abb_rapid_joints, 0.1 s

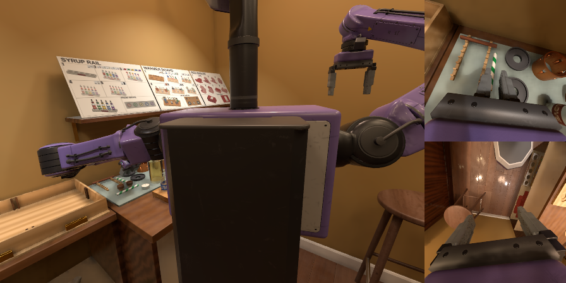R joints 163 60 56 101 13 -153 103, 378 -313 425, 0 0 -100, 0 100 0, 94. L joints 113 113 54 116 -123 -91 -64, 369 653 64, 21 68 -71, 96 -29 0, 21. Torso joints 755. Base. Camera -384 -52 428, 93 28 -23, 28 -96 -4
T_ROB_R: MoveAbsJ [163.3,59.6,55.7,101.0,13.4,-152.7,103.3], vmax, fine, tool0;
T_ROB_R: g_MoveTo 94.0;
T_ROB_L: MoveAbsJ [113.2,112.6,54.3,115.6,-122.6,-91.4,-64.0], vmax, fine, tool0;
T_ROB_L: g_MoveTo 20.7;
Set_torso [755.2];
Set_base [0.0,0.0,0.0];

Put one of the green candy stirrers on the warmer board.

T_ROB_L: MoveAbsJ [112.8,111.5,52.8,113.7,-124.0,-88.9,-63.8], vmax, fine, tool0;
